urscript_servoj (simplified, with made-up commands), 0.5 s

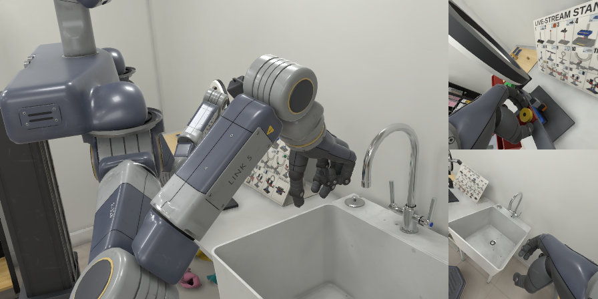R joints 94 81 -51 110 109 -93 -1, 347 -330 495, -7 16 -99, 91 42 0, 35, tips 15 22 124, 23 71 126, 7 72 126, -10 41 66, -21 39 60. L joints 30 35 15 81 -34 -87 35, 412 587 238, -5 0 -100, -5 -100 1, 34, tips 15 -23 124, 24 -71 125, 6 -71 125, -9 -40 65, -21 -39 59. Torso joints 743. Base. Camera 61 -929 828, 23 91 -36, 96 -27 -8
right: servoj([1.6405, 1.4221, -0.8871, 1.9221, 1.9094, -1.6294, -0.0194])
right: rq_move(163)
right: set_thumb([0.015, 0.022, 0.124])
right: set_index([0.023, 0.071, 0.126])
right: set_middle([0.007, 0.072, 0.126])
right: set_ring([-0.010, 0.041, 0.066])
right: set_little([-0.021, 0.039, 0.060])
left: servoj([0.5181, 0.6067, 0.2626, 1.4075, -0.5961, -1.5106, 0.6162])
left: rq_move(165)
left: set_thumb([0.015, -0.023, 0.124])
left: set_index([0.024, -0.071, 0.125])
left: set_middle([0.006, -0.071, 0.125])
left: set_ring([-0.009, -0.040, 0.065])
left: set_little([-0.021, -0.039, 0.059])
set_torso([0.743])
set_base([0.000, 0.000, 0.0000])

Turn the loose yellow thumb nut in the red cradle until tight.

right: servoj([1.6433, 1.4218, -0.8845, 1.9228, 1.9122, -1.6314, -0.0203])
right: rq_move(162)
right: set_ring([-0.010, 0.041, 0.065])
left: servoj([0.4800, 0.7977, 0.2776, 1.1020, -0.8543, -1.7479, 1.2242])
left: rq_move(197)
left: set_thumb([0.015, -0.029, 0.124])
left: set_index([0.024, -0.066, 0.125])
left: set_middle([0.006, -0.065, 0.125])
left: set_ring([-0.010, -0.041, 0.066])
set_base([0.000, 0.000, 0.0001])
